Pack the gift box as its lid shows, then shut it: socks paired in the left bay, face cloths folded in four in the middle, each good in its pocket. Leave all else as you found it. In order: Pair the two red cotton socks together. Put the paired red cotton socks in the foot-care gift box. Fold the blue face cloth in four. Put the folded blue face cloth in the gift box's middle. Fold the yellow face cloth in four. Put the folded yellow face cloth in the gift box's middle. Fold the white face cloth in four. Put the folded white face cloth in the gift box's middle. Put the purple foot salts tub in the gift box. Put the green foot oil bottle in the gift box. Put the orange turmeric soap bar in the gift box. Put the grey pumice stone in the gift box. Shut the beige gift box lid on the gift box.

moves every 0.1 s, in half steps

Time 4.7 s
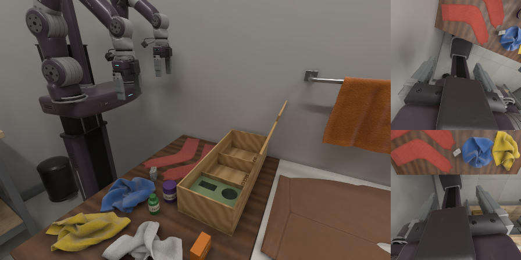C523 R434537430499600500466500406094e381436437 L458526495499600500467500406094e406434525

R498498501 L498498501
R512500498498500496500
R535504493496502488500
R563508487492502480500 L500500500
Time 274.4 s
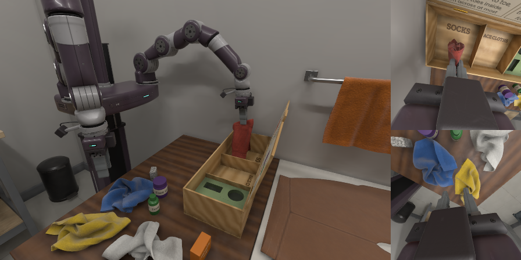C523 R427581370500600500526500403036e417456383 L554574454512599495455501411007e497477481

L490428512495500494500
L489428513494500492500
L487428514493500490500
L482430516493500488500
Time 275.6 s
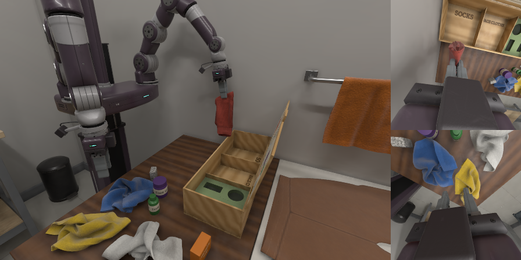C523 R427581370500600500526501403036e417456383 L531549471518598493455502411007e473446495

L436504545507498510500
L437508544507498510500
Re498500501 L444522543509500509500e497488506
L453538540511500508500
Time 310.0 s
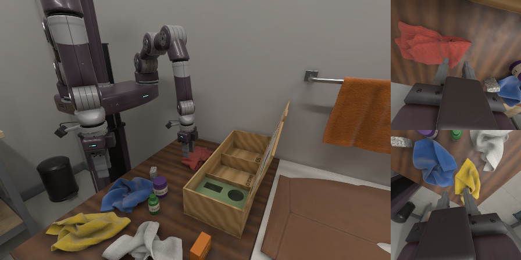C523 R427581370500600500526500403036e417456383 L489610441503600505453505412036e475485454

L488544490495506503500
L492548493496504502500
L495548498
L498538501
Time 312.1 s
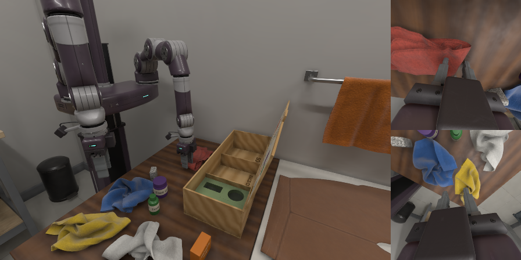C523 R427581370500600501526500403036e417456383 L487623440502600503451503413036e476498451

hold
L499500503
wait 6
L499500503500500500493
L501500506
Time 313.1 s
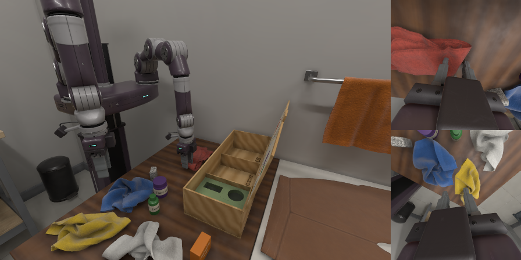C523 R427581370500600501526500403036e417456383 L487624440502600503451504413030e476498451

L503500510500500500490
L503500510497500499490
L503500510497500499493
L503500510500500500500
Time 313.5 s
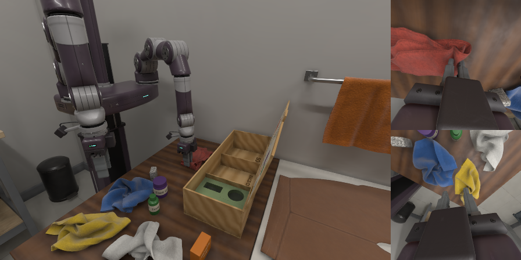C523 R427581370500600501526501403036e417456383 L488624441502600502451503413013e477498452

L503500510500500500495
L503502510
L503502510500500500495
L501500506
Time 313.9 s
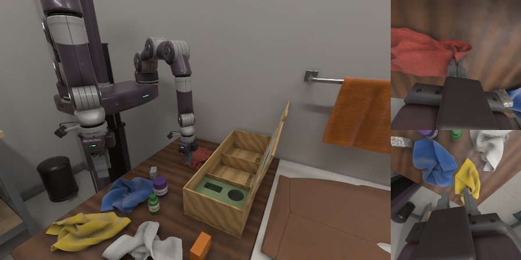C523 R427581370500600501526501403036e417456383 L489624442502600502451503413005e478498453

hold
hold
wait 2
L496502497500500500515
L493502490500500500529
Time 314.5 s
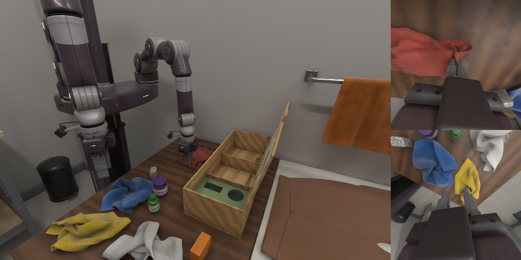C523 R427581370500600501526500403036e417456383 L489624442502600503451503413018e478498452

L491502487
L490498489
L493482495498496501500
L499462503496488502507
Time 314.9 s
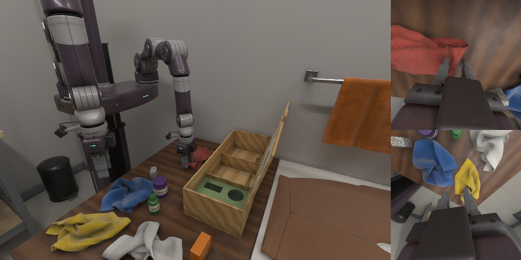C523 R427581370500600501526501403036e417456383 L487623440502600503452503413034e476497451

L504444512496480502500
L508440520496474502506
L510454524496470502500
L512472527499466503506
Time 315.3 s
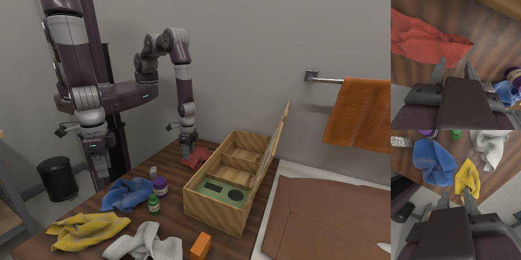C523 R427581370500600501526501403036e417456383 L489612443501600500468500405047e478486455

L514486531501462502500
L515492533500462500506
L516494535500464500500
L517492536500464500506
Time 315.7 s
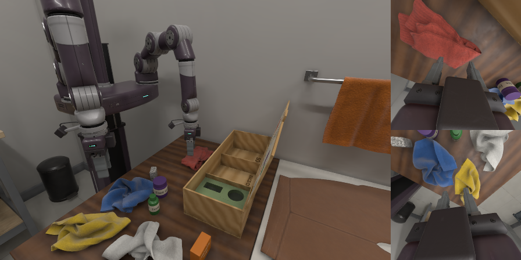C523 R427581370500600501526501403036e417456383 L492610449500600500494500400059e481484460

L517494536500462500500
L516494535500462500506
L518494534500464500500
L517494536500464500506
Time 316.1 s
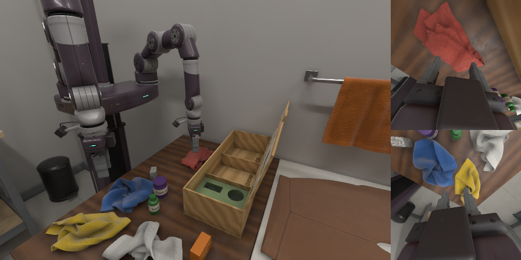C523 R427581370500600501526501403036e417456383 L496609456500600500521500402071e485482465

L517494536500462500500
L516496535500462500505
L518498534500464500500
L518500534500466500503
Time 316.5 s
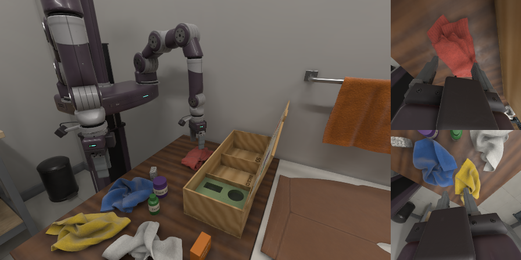C523 R427581370500600501526500403036e417456383 L499608463500600500547500412082e489482470

L518500534500464500500
L519502535500464500504
L519504535500464500500
L519506535499464498504
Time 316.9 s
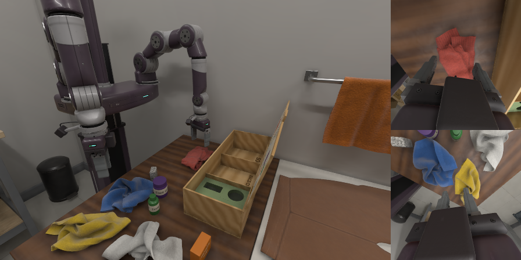C523 R427581370500600501526500403036e417456383 L503609470499600500568501427089e493482476

L517508536499462498500
L516506535500464500500
L512504527500472500500
L508504519500482500500
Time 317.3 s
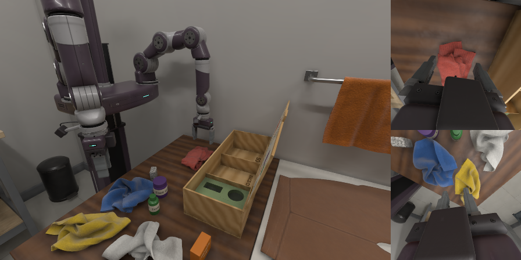C523 R427581370500600500526500403036e417456383 L507610476500600500584500446093e497484481

L504502512500490500500
hold
hold
hold
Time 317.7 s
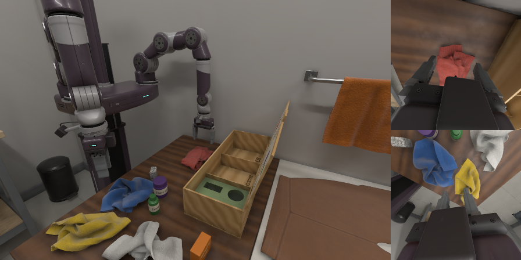C523 R427581370500600500526500403036e417456383 L508611477500600500587500450093e497484482

hold
hold
L497500499
hold
hold
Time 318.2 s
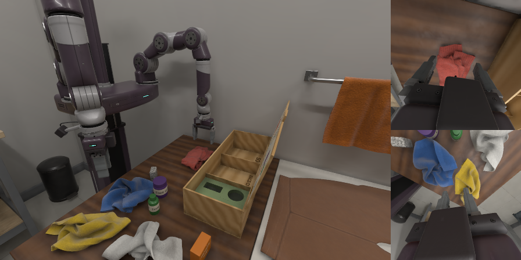C523 R427581370500600500526500403036e417456383 L507611477500600500587500450093e497484482

hold
L500508504500500500497
L501520506500500500489
L505532509
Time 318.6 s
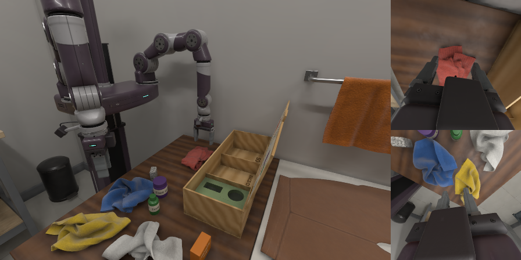C523 R427581370500600500526500403036e417456383 L508614478499600500587501450082e498486482

L506540508501500497500
Re499500498 L505544506e504546503
Re499500498 L502542504e499546503
Re503500501 L499532503e496536502
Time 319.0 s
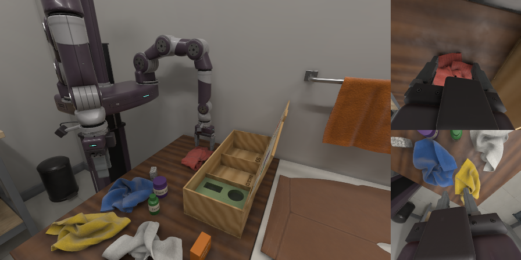C523 R427581370500600500526500403036e417456383 L509623478500600500587500450082e500495482

L498522501e499524498
L498512501e501512497
Le497506499
hold
hold
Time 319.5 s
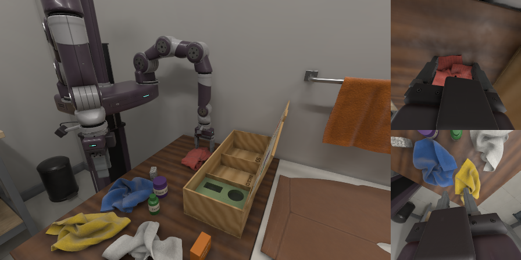C523 R427581370500600500526500403036e417456383 L509625478500600500587500450082e500498482

L498498501500500500500
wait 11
L499500503500500500492
hold
hold
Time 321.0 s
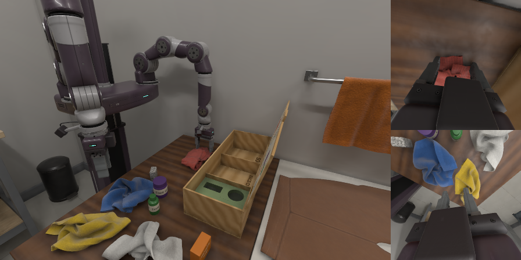C523 R427581370500600500526500403036e417456383 L509625479500600500587500450074e500498482

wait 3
L500498500499500498460
L500498500499500498460
L498498501500500500460
L498500501500500500490
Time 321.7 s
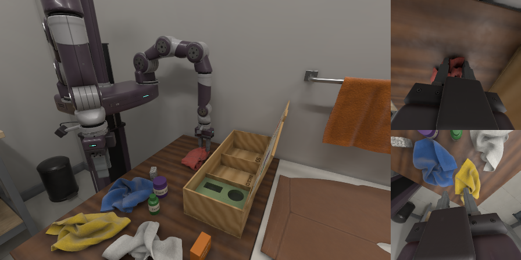C523 R427581370500600500526500403036e417456383 L509625478500600500587500450034e500498482

L498500501500500500490
L498500501500500500490
L499498503500500500490
L499498503500500500490
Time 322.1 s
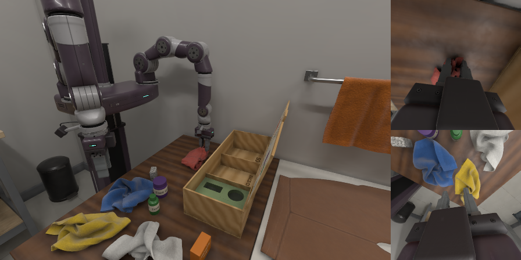C523 R427581370500600500526500403036e417456383 L509625478500600500587500450024e500498482

L498500501500500500490
L498500501500500500492
hold
L499500503500500500496
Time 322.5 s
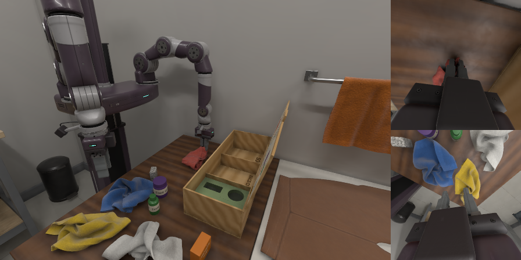C523 R427581370500600500526500403036e417456383 L509625478500600500587500450008e500498482

hold
hold
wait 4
Re500500500 L499486503499500498500e509486495
Re501500502 L503470505503500496500e514470493
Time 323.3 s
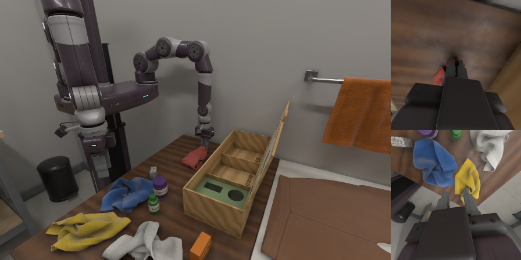C523 R427581370500600500526500403036e417456383 L509623479501600500587499450008e501497482

Re501500502 L505456509504500495500e511456492
L505448513507500496500e500452496
L503444514509500495500
L503442514509500495500
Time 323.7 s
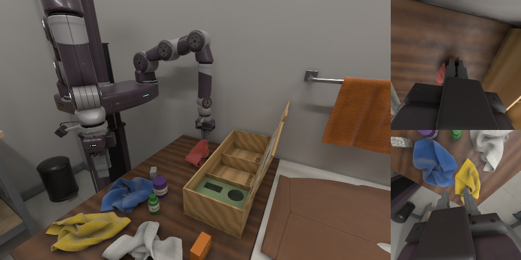C523 R427581370500600500526500403036e417456383 L511612480505600504587498450008e501487481

L501442515512500496500
L502442517513500495500
L502442517515500494500
L503440519515500494500
